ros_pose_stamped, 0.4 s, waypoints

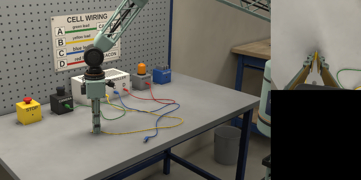R 811 -506 25, 0 0 -100, -50 -87 0, 11. Base. Camera 1589 652 711, -62 -71 -34, -75 66 0
pose: {position: {x: 0.8108, y: -0.5060, z: 0.0253}, orientation: {x: -0.966, y: 0.257, z: 0.000, w: 0.002}}
gripper: {position: 0.0113}
base: {forward: 0.0000, left: 0.0000, turn_left: 0.000}

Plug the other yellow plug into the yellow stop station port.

pose: {position: {x: 0.8191, y: -0.5152, z: 0.0908}, orientation: {x: -0.936, y: 0.348, z: -0.018, w: 0.045}}
gripper: {position: 0.0000}
